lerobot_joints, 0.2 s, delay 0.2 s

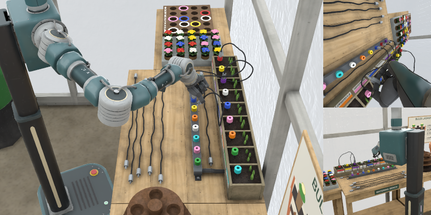R joints 65 75 -76 106 71 -51 -52, 545 -352 179, 41 -48 -77, 32 87 -37, 2, tips 19 34 106, 19 58 107, 6 45 63, -10 43 56, -22 42 51. Torso joints 763. Base. Camera -40 -1353 1192, 28 69 -67, 92 -40 -3
{"j1.pos": 65.3, "j2.pos": 75.3, "j3.pos": -75.7, "j4.pos": 105.7, "j5.pos": 70.7, "j6.pos": -51.0, "j7.pos": -52.1, "grip.pos": 2, "thumb_x.pos": 18.7, "thumb_y.pos": 33.8, "thumb_z.pos": 106.0, "index_x.pos": 18.7, "index_y.pos": 57.5, "index_z.pos": 107.4, "middle_x.pos": 6.3, "middle_y.pos": 44.8, "middle_z.pos": 62.9, "ring_x.pos": -10.1, "ring_y.pos": 42.7, "ring_z.pos": 55.6, "little_x.pos": -21.9, "little_y.pos": 41.6, "little_z.pos": 50.8, "t1.pos": 762.9, "forward.pos": 0.0, "left.pos": 0.0, "turn_left.pos": 0.0}

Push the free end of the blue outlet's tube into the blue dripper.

{"j1.pos": 56.8, "j2.pos": 66.3, "j3.pos": -72.8, "j4.pos": 107.1, "j5.pos": 22.1, "j6.pos": -50.9, "j7.pos": -7.4, "grip.pos": 0, "thumb_x.pos": 20.1, "thumb_y.pos": 50.2, "thumb_z.pos": 95.3, "index_x.pos": 21.9, "index_y.pos": 40.8, "index_z.pos": 97.7, "middle_x.pos": 6.3, "middle_y.pos": 44.1, "middle_z.pos": 63.3, "ring_x.pos": -10.1, "ring_y.pos": 42.4, "ring_z.pos": 55.9, "little_x.pos": -21.4, "little_y.pos": 41.6, "little_z.pos": 50.8, "t1.pos": 762.9, "forward.pos": 0.1, "left.pos": -0.1, "turn_left.pos": 0.0}
